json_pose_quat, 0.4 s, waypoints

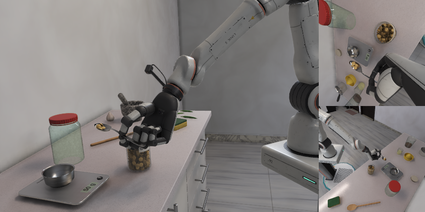R 703 -57 171, 90 43 -10, 3 -29 -96, 0, tips 25 56 154, 27 73 155, 9 64 89, -15 61 79, -31 59 73. Camera 882 684 430, -36 -90 -23, -92 39 -6
{"arm": {"position": [0.703, -0.057, 0.171], "rotation": [0.512, -0.677, 0.305, -0.430], "gripper": 0.000, "thumb": [0.025, 0.056, 0.154], "index": [0.027, 0.073, 0.155], "middle": [0.009, 0.064, 0.089], "ring": [-0.015, 0.061, 0.079], "little": [-0.031, 0.059, 0.073]}}

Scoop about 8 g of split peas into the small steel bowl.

{"arm": {"position": [0.785, -0.066, 0.150], "rotation": [0.512, -0.657, 0.358, -0.423], "thumb": [0.029, 0.070, 0.147], "index": [0.029, 0.062, 0.148], "ring": [-0.014, 0.061, 0.079], "little": [-0.030, 0.059, 0.073]}}
